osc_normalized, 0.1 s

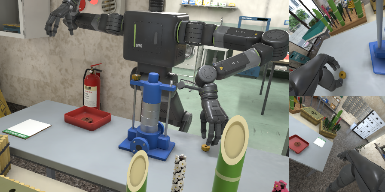R 290 -339 323, 0 0 -100, 100 0 0, 96, tips 15 -12 123, 21 106 124, 4 106 125, -13 107 122, -28 104 102. L 358 423 47, 0 0 -100, -72 -69 0, 33, tips 15 -23 124, 23 -70 125, 6 -71 125, -10 -40 66, -21 -39 59. Base. Camera 1184 612 455, -83 -45 -31, -50 86 7

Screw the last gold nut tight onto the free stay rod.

[0.000, 0.000, 0.000, 0.000, 0.000, 0.000, -1.00, 0.000, 0.000, 0.000, 0.000, 0.000, 0.000, 0.000, 0.000, 0.000, 0.000, 0.000, 0.000, 0.000, 0.000, 0.000, -0.003, 0.000, -0.040, 0.000, 0.000, 0.000, 0.27, 0.002, 0.008, 0.008, 0.000, -0.018, 0.003, 0.000, -0.013, 0.000, 0.000, 0.000, 0.000, 0.000, 0.000, 0.000, 0.000, 0.000, 0.000]
